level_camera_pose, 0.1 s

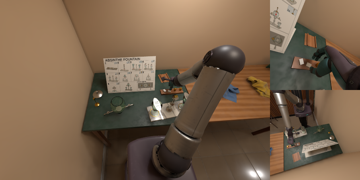R 297 710 573, 0 100 0, 24 0 97, 29, tips 15 25 124, 24 69 126, 6 69 126, -10 40 66, -21 39 59. Base. Camera 795, 0 79 61, 100 0 0
R574677393500600500524500597029t500500500i500500500m500500500r500500500l500500500 B500500500

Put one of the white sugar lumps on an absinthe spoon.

R576682394500600501521500598029
